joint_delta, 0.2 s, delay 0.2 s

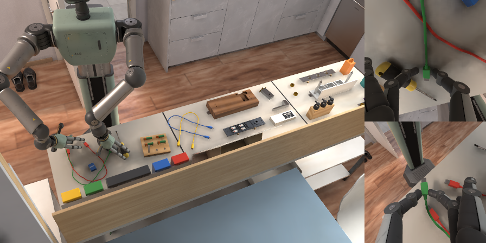R joints 92 31 -127 83 -59 47 80, 429 -171 57, -57 35 -74, 50 87 3, 10, tips 0 -15 144, 23 86 142, 0 12 146, -23 77 145. L joints 91 1 -123 77 -69 11 -138, 509 51 21, -10 17 -98, -56 -82 -9, 25, tips 0 22 145, 23 -102 129, 0 -21 146, -23 -102 129. Torso joints 845. Base. Camera 1575 116 1558, -61 19 -77, 20 98 7

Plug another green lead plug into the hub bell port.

R500501500501500499500490t500516493i500502499m500476488r500500500 L499498500498500499501493t500496500i500500500m500505500r500500500 B500500500
